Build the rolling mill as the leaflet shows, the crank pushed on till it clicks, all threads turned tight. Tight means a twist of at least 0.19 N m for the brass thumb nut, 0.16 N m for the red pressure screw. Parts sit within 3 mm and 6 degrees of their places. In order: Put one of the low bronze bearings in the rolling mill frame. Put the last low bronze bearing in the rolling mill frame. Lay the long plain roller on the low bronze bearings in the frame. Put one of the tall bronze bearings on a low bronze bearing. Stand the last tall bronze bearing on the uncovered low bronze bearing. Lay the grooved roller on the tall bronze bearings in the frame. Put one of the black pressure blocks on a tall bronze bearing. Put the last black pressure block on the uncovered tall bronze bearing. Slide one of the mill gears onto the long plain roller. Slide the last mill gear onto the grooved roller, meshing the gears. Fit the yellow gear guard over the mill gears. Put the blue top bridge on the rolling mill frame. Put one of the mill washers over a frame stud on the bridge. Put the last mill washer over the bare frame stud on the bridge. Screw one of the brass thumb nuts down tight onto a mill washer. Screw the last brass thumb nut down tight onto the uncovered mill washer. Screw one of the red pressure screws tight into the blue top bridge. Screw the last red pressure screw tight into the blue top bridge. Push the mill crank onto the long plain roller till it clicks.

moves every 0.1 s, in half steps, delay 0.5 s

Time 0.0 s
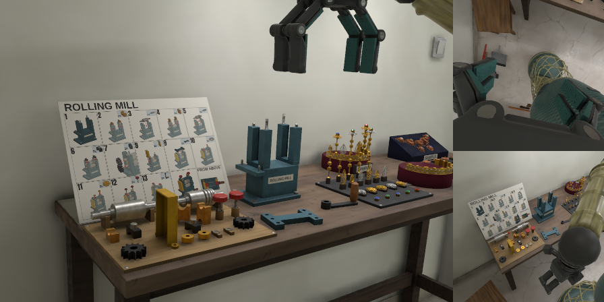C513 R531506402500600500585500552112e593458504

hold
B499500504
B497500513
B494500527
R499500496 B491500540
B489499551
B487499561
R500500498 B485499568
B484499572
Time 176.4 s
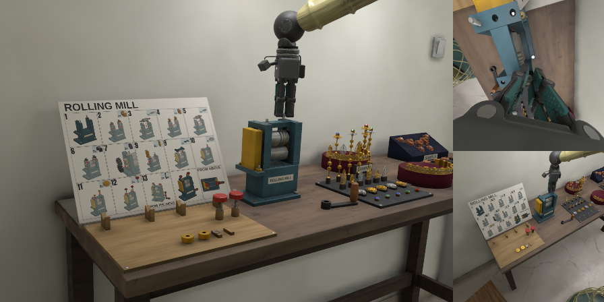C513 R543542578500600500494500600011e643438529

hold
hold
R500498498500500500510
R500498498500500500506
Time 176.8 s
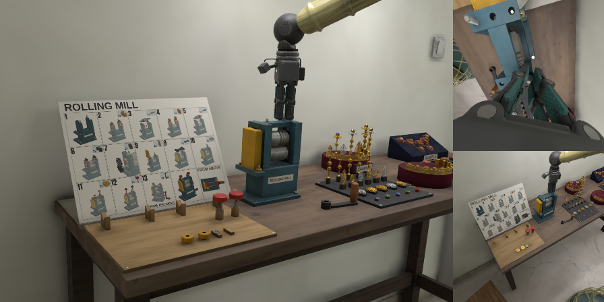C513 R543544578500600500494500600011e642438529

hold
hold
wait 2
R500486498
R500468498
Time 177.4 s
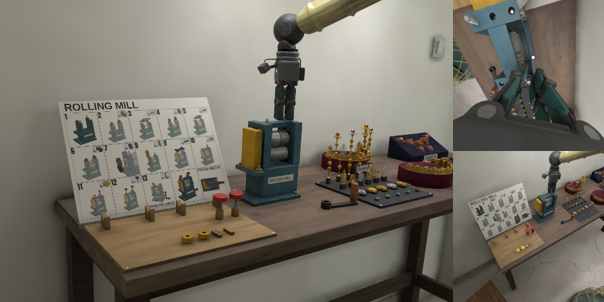C513 R543544578500600500494500600017e642438529

R500442498
R500424498500500500522
R499426492500498500500
R494440487500492500500
R488466474500484500500
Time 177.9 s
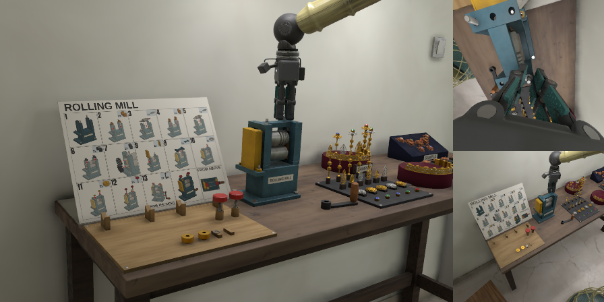C513 R543543578500600499494501600017e642438529

R479488459500474500500
R469510436500460500500
R460522417500448500500
R455526410500442500500
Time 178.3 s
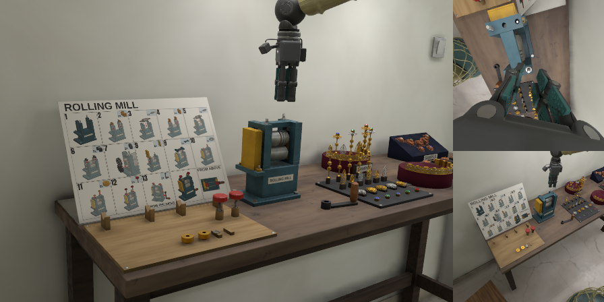C513 R543529577500600500493500600037e645434526

R455528406500440500500
R455530406500440500500
R455528406500440500500
R455528406498440500500
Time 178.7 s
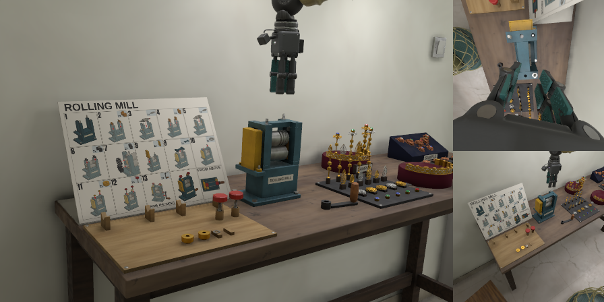C513 R538525569500600500474500597039e645433525

R455528406498440502500
R455530406498440502500
R455530406500440500500
R455528406500440500500
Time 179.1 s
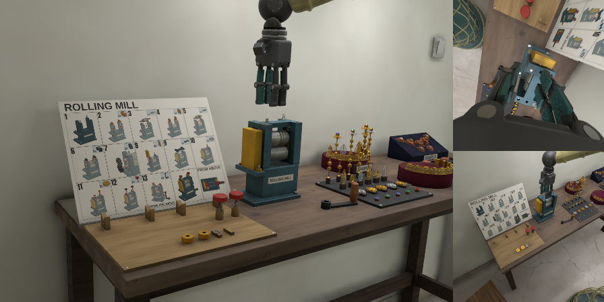C513 R529532549501600500435500576039e640435525

R455528406498440500500
R457528408498440502500
R455532408498442502500
R457542410498444500500
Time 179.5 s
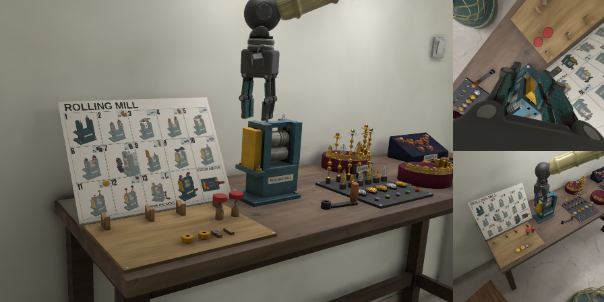C513 R517539526500600500406500534039e628438525

R460552417500446500500
R467568430500454500500
R473582446498464500500
R482596464498476502500
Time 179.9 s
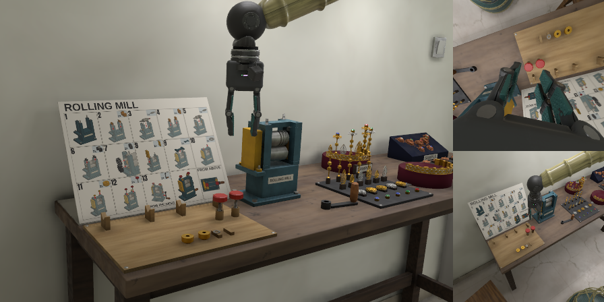C513 R509544508500600501400501495039e619441524

R489600480498488502500
R494586491500496502500
R500570498
R502548500500500500500
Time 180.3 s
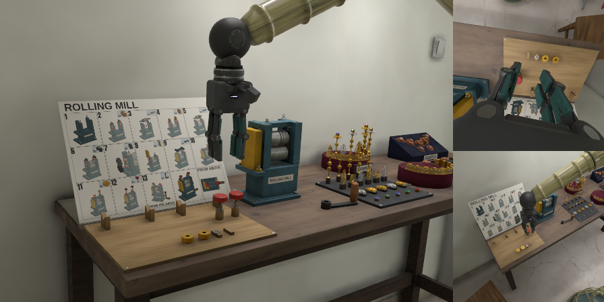C513 R500555491501600501410501456039e605447522

R500530502e488510498
R500518502
R500510500
hold
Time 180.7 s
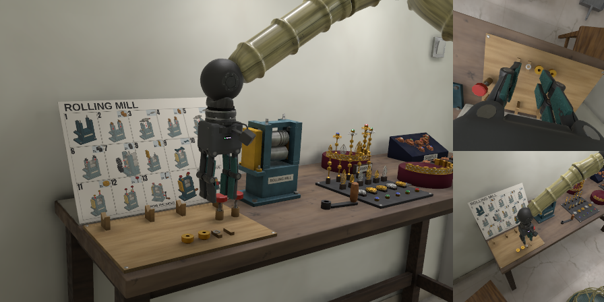C513 R497576485500600500416500445039e594455522

hold
hold
R500500498
hold
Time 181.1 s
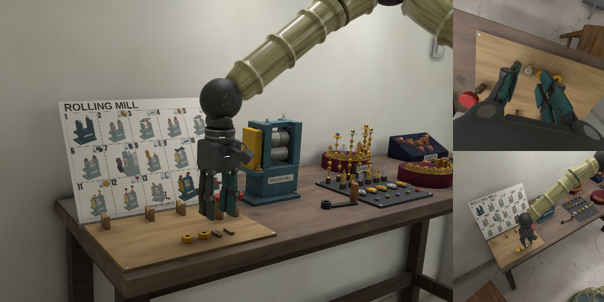C513 R497584485500600500416500445039e590458521

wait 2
R502508500500500500478
R502518500
R500530498
R498534498
R500532498
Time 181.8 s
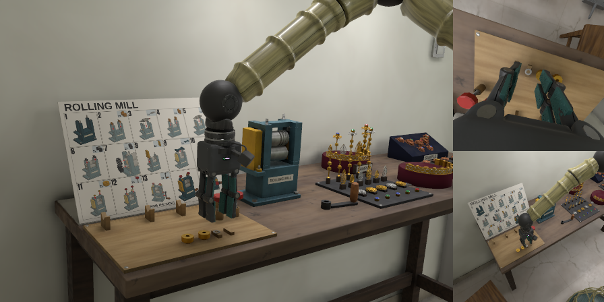C513 R497584485500600500416500445039e590458521

R500524500
R500514500
R500512500
hold
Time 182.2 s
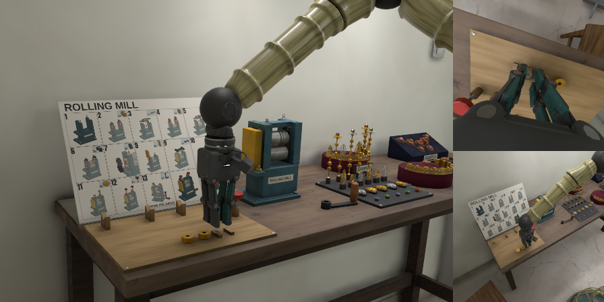C513 R497590485500600500416501445017e588461521

hold
hold
hold
hold
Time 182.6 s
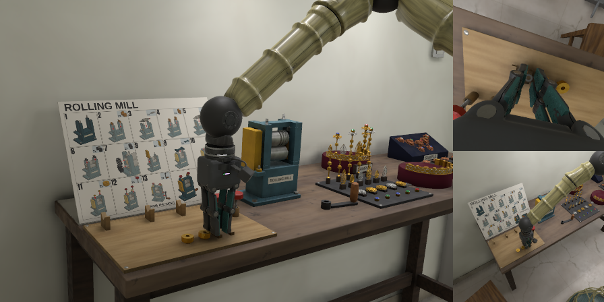C513 R498593485500600500416500445016e587462521

hold
R500500500500500500483
hold
hold
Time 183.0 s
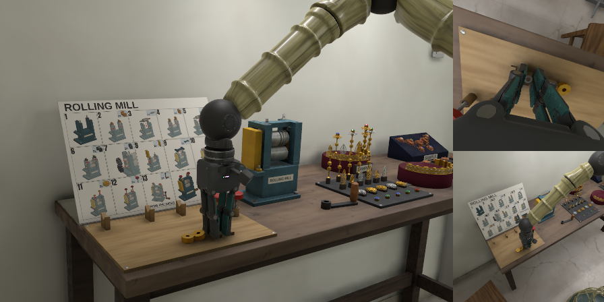C513 R497594485500600500416500445017e586463521

hold
hold
hold
R500486498
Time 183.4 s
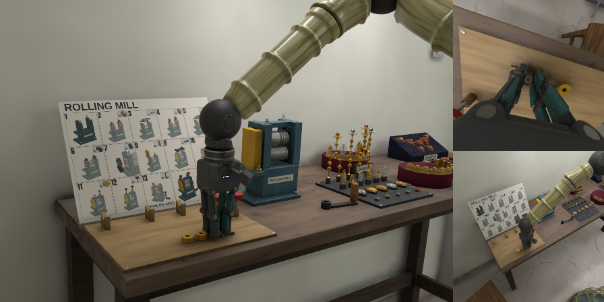C513 R497594485500600500416500445013e586463521

R500468498
R502442498
R502420500
R503412506500504500500
R506416513500512500500
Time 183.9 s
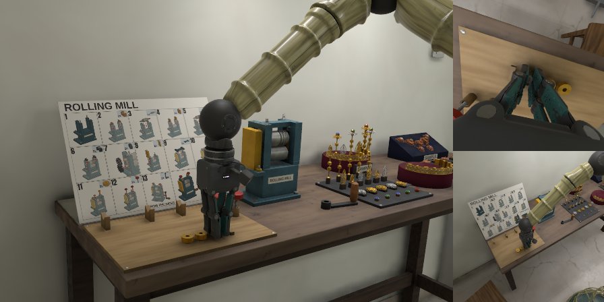C513 R497594485500600500416500445010e586463521

R515430530500524500500
R522440547500538498500
R531446566500552498500
R535450579500562500500
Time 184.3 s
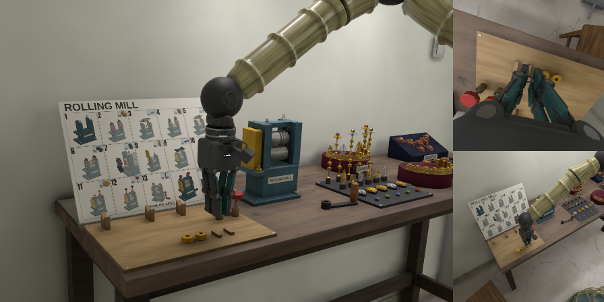C513 R498580485500600500416500446010e591458522

R540452585500566500500
R540450585500568500500e560462496
R540450585502568498500
R538448585502568498500
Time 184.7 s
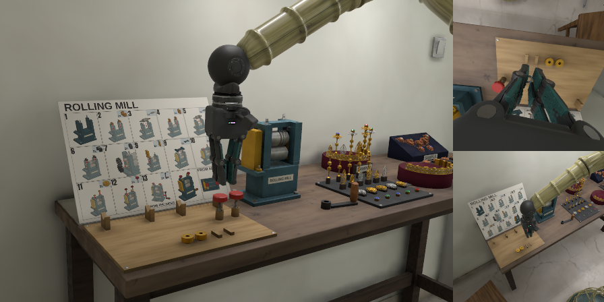C513 R502564495500600500404500471010e605448523

R538450585502568500500
R538450587502568500500
R540450585502568498500
R538450583500566498500
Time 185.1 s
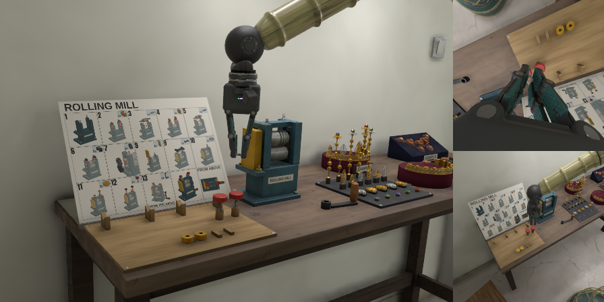C513 R510555512499600499401499515010e615443524

R535452579500564500500
R534458574502558500500
R525474557502546498500
R516492538502532498500
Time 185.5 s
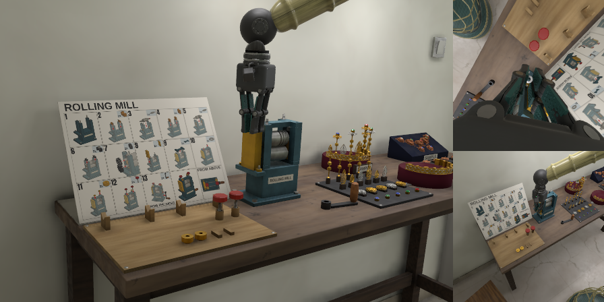C513 R518544530500600500421500562010e627436523

R509510521502518498500
R506520511502508500500
R503518504
R500510500
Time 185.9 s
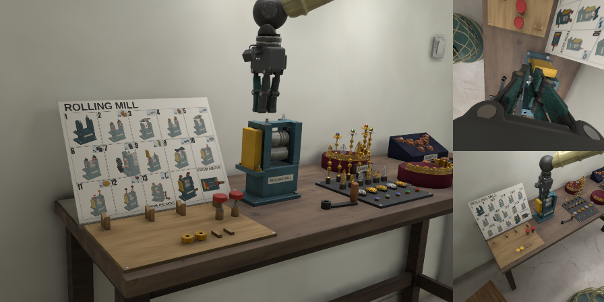C513 R526534547500600500457500590010e635432520

R500504498500500500500
hold
hold
hold
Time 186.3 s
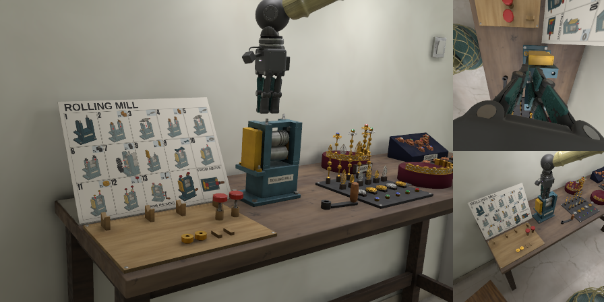C513 R528537552500600501469500595010e634431520

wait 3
R500500500
R498506500
R498510500
R500510498
R500510498
R500510498
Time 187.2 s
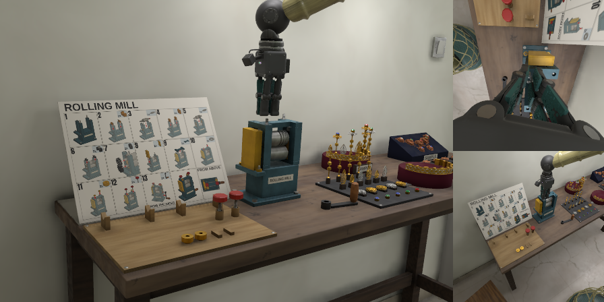C513 R528538552500600500469500595010e634432520

R500512500
R500512500
R500512500
R500508498
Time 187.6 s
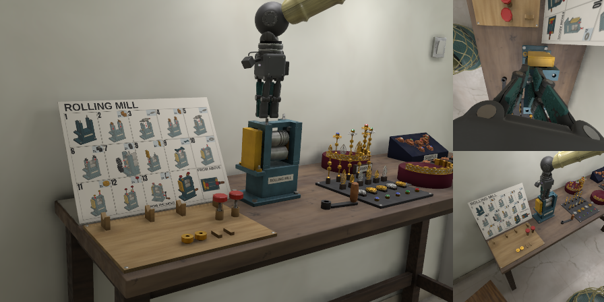C513 R528539552501600500469500595010e633432520

R500506498
hold
R500502500
hold
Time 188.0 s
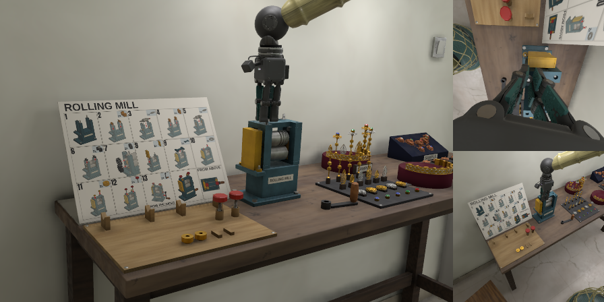C513 R528542552501600500469500595010e633433521

hold
R500500498500500500510
R500498498500500500506
hold
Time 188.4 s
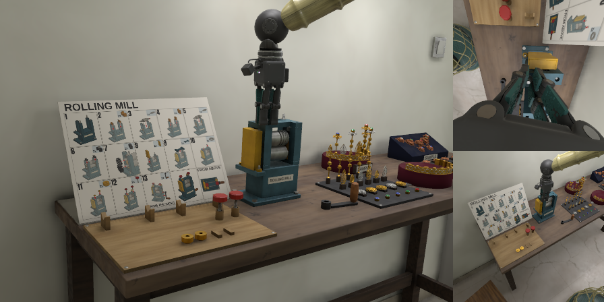C513 R528544552500600500469500595010e632433521

R500500500
hold
hold
hold
R500486500
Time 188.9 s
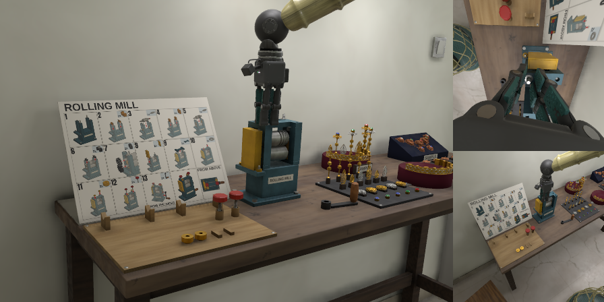C513 R528544552500600500469500595020e632433521

R500470500
R500452498
R499446496500500500533
R499456494500496500500
R496472490500490500500
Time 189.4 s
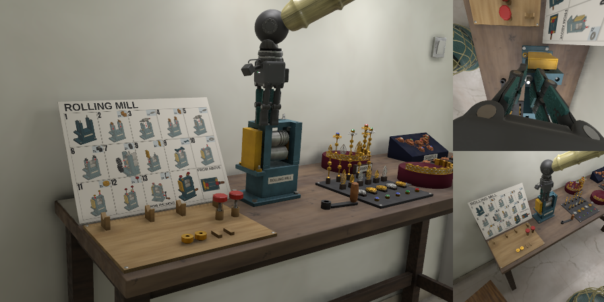C513 R528544552500600500469500595017e632433521

R489494482500474500500
R480514467500454500500
R471534448500430500500
R463544433500410500500
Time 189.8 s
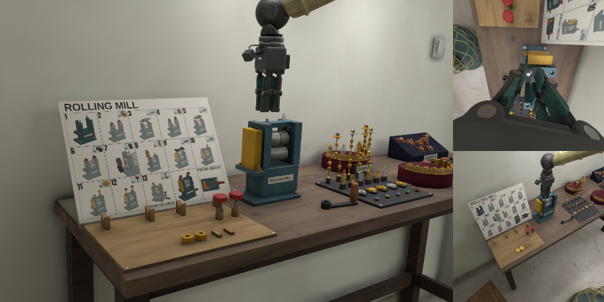C513 R528534552500600500468500595024e635431520

R462550427498400500500
R460550425498398500500
R460550425500398500500
R460550425500398502500
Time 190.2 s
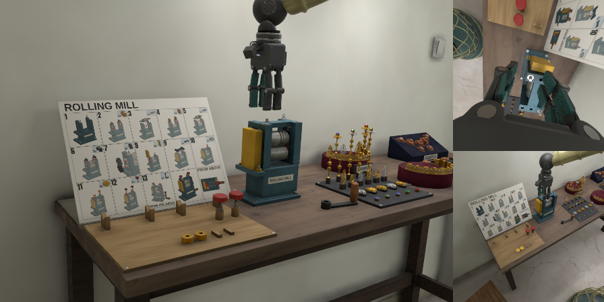C513 R524535544500600501438500579050e634434522

R465544433498408502500
R470538442498420500500
R477530457498440500500
R482522464498454502500
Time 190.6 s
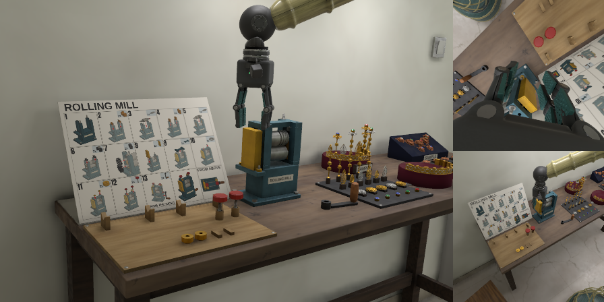C513 R516545531501600500403501524050e629441528

R479526459500446502500
R473536446500428500500
R463546435500410500500
R460548429500402502500
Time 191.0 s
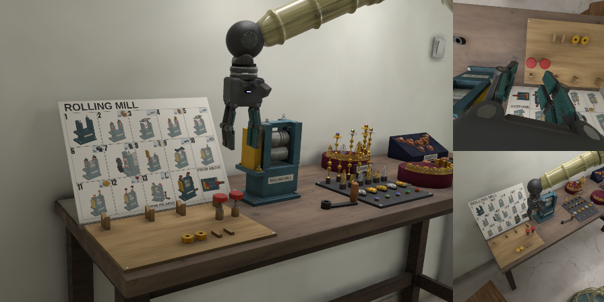C513 R509554517501600500409501459050e620449533

R462548425498398502500
R461548423498396500500
R460550427500400500500
R461548431500406502500
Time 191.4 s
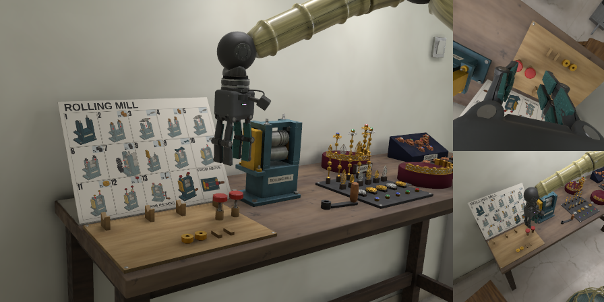C513 R504561507500600500437500422050e613455534

R471546444500424502500
R482544460500446500500
R489538480498468500500
R494530489498486502500e485512496
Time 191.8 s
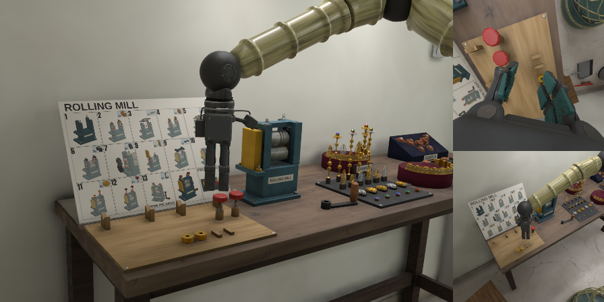C513 R495571491500600500509500400050e600466534

R497518496500496502500
R502510498
R500506500500500500500
hold
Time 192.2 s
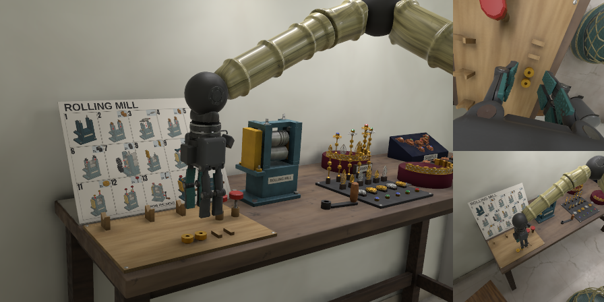C513 R489581480500600500557500418050e588475531

hold
hold
hold
hold
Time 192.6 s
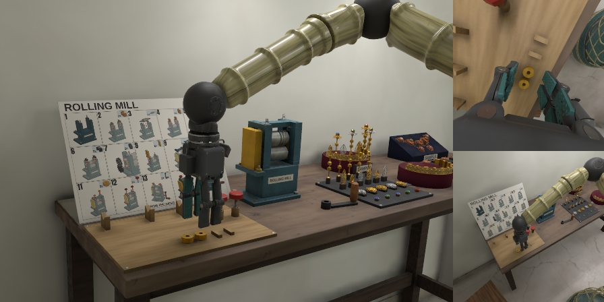C513 R489585480499600500560500420050e586477531

R502510500500502500486
R502520500
R502530498500502500500
R502534498500502500500
R500528498
R500520500
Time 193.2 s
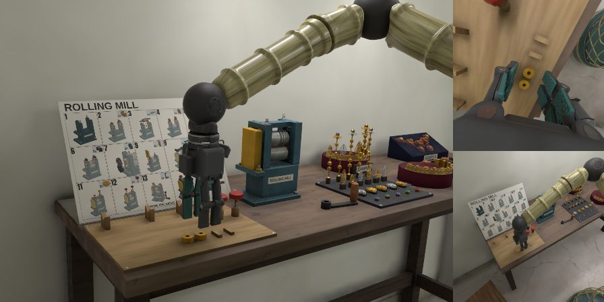C513 R489585480499600500560500420050e586477531

R500514500
R500508500
R500502498
hold
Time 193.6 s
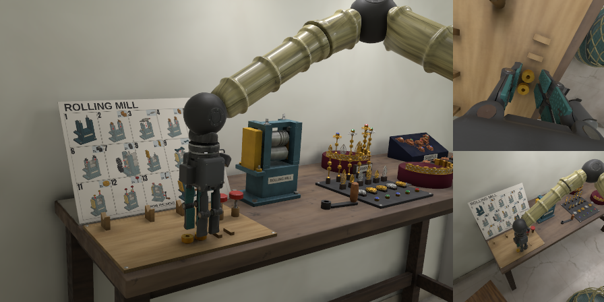C513 R489591480500600500558500419036e584479531

hold
hold
R500500500500500500464
hold
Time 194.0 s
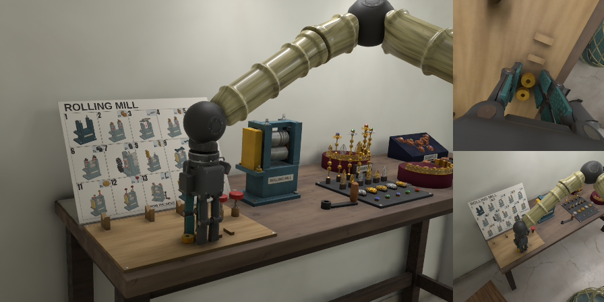C513 R489595480500600500558500419036e583481531

hold
hold
hold
hold
R500486500
